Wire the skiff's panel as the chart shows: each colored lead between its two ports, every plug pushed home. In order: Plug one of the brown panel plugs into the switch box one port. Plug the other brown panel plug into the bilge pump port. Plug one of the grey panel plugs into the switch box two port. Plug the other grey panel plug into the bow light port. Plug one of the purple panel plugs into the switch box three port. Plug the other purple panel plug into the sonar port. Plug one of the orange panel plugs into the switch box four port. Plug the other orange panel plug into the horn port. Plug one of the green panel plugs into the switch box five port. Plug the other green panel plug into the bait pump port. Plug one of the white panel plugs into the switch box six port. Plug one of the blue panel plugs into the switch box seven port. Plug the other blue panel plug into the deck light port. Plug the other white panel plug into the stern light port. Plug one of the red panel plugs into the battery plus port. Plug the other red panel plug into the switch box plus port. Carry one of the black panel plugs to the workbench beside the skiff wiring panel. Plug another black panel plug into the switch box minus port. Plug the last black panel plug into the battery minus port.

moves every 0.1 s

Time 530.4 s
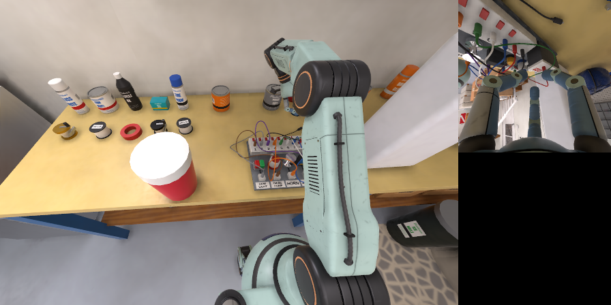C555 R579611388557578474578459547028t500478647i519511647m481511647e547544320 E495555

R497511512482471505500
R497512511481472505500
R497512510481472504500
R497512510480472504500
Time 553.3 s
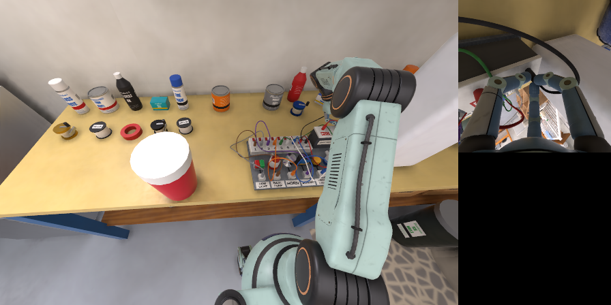C555 R631624381562574473566432468005t500485646i507503642m493503641e570547320 E495555

Rt500493500i506505503m494505503
Ri515510506m485510506
Ri517511506m483511506
R501501499t500498500i516509505m487507504
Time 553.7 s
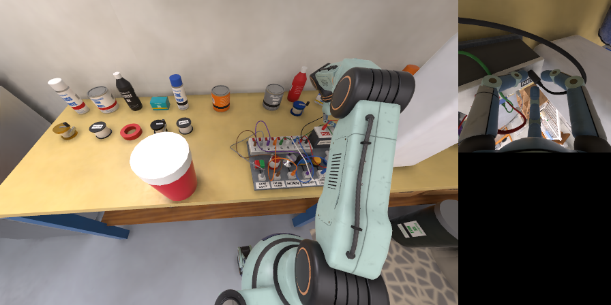C555 R631625380561574472567433468030t500478646i520512647m480512647e570547319 E495555

R500498499m498501501
R499497500
R499496501i501500500m503498499
R496492502i499499499m502498499
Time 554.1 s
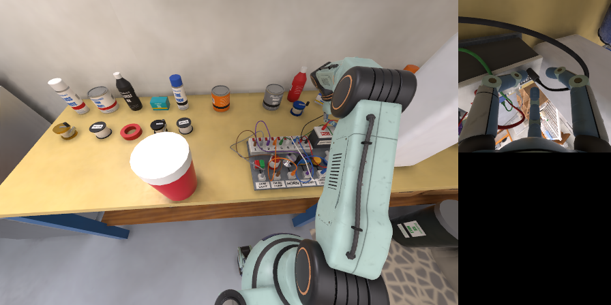C555 R630624380561574472567433468034t500478646i526515648m480512647e570547319 E495555

R493487503i497498499
R487479506i496498499
R481471508i496498499
R475463511i497498499
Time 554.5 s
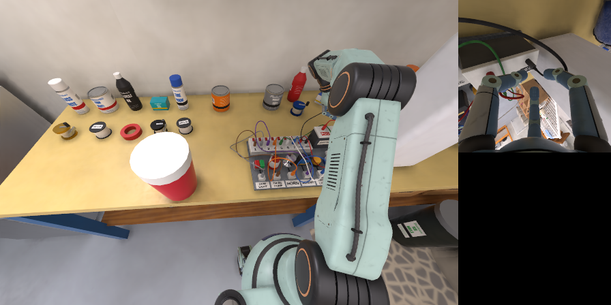C555 R623613383561574473567433468030t500478646i522513647m480511646e567545318 E495555

R472458510500499501500i497498499
R473457501501497505500
R476460488503493509500
R483467469504488516500
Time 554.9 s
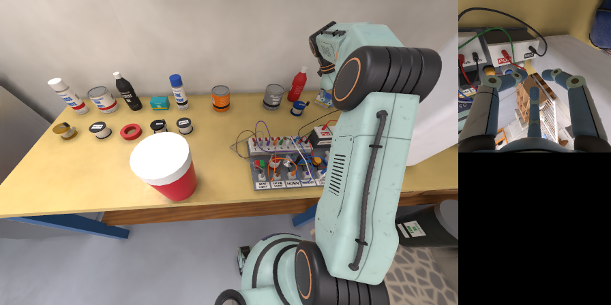C555 R612596381556581480576441472028t500478646i519511646m481511646e562535312 E495555

R488476453506484522500
R492484442508482525500
R493490438509480525500
R493494437511479524500
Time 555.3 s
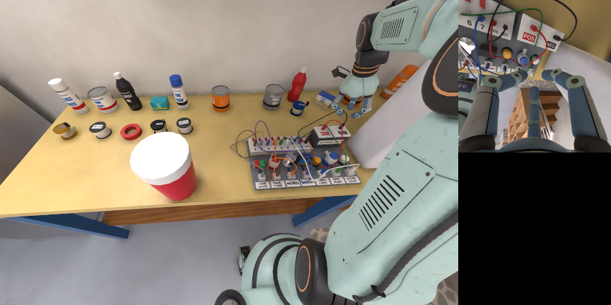C555 R607590358527596503596473492028t500478646i519511646m481511646e561512281 E495555

R493497437512478524500
R494500435514477523500
R495504436516477522500
R495509438517478521500
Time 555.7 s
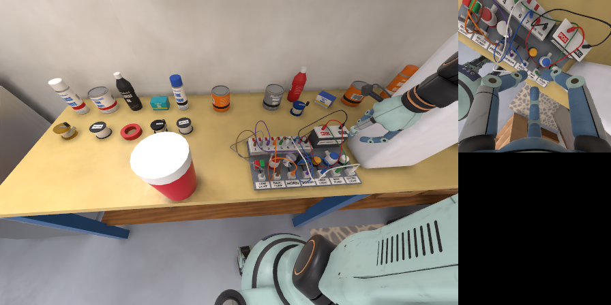C555 R604591331490595529597503524028t500478646i519511646m481511646e554504254 E495555

R495515440518478520500
R495523444520479518500
R496530450522481517500
R497535460521483515500
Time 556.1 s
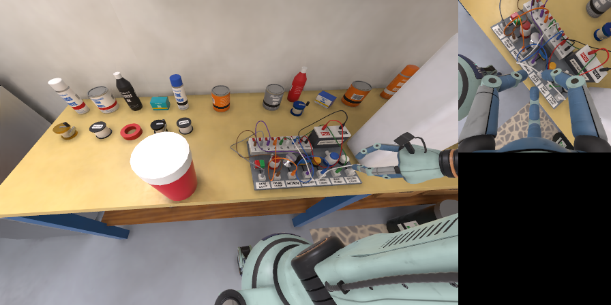C555 R601601308456576548583513555028t500478646i519511646m481511646e557504253 E495555

R499537471519485513500
R500530483514489509500
R500521491508494506500
R499511496503497503500
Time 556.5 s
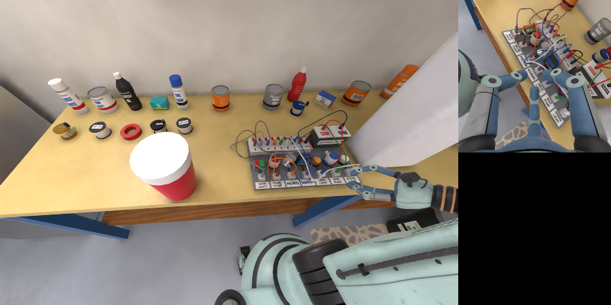C555 R600612301441560554573511568028t500478646i519511646m481511646e578509257 E495555

hold
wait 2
R500500500
hold
hold
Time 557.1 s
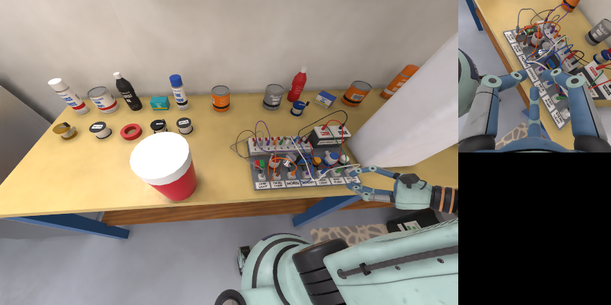C555 R600612301441560553572511568028t500478646i519511646m481511646e580509257 E495555

R501495499t500488500i511506500m490506500
R503488497t500484500i514508500m487508500
R506479493
R509472491i507504500
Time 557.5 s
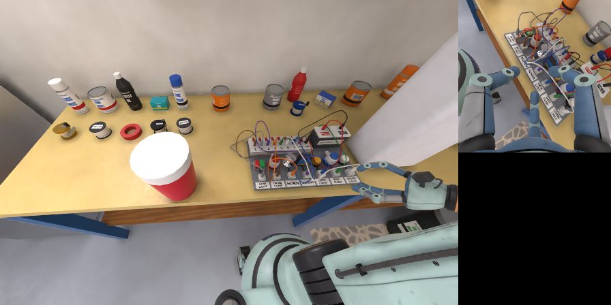C555 R602605299441560553572511568056t500463647i531518647m469518646e577508256 E495555

R510467490m497502500
R510465489
R510465489
R509468491
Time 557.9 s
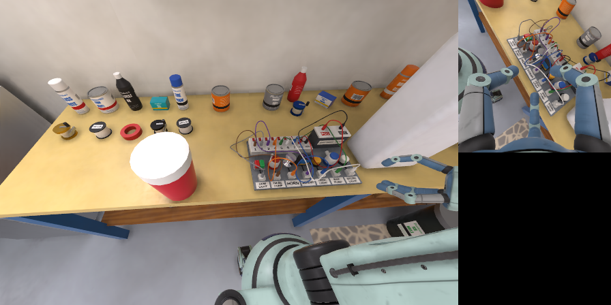C555 R606590294441561553573511568059t500462646i533519647m467519646e570506253 E495555

R507477493
R504485496
R502493498
hold
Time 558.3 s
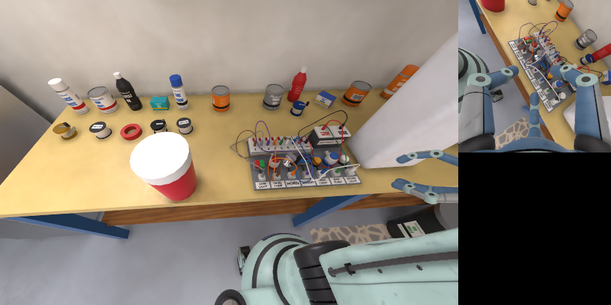C555 R607584292441560553572511568059t500462646i533519647m467519646e568505252 E495555

R500500500
hold
hold
hold
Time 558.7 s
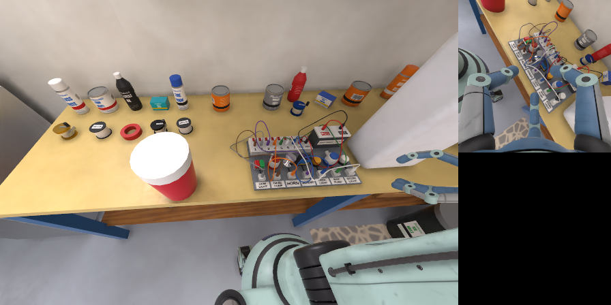C555 R607584292441560553572511568059t500462646i533519647m467519646e568505252 E495555

hold
hold
hold
hold
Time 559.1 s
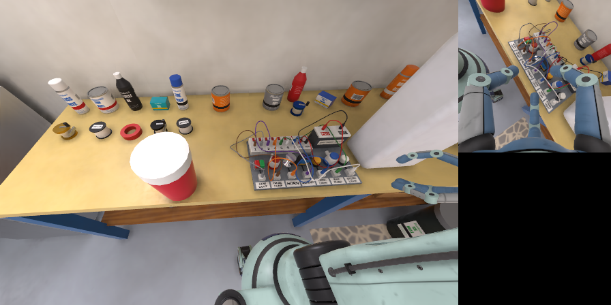C555 R607584292441560553572511568059t500462646i533519647m467519646e568506252 E495555

done
